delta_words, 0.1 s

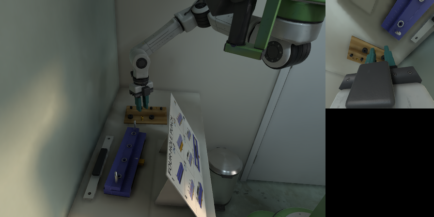R -60 630 905, 5 100 -6, -79 0 -62, 27. Base. Camera 769, 3 57 82, 100 -5 0

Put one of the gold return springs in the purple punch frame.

R left 4 down 22 away 48 tipaway 2 cw 10 tipleft 2
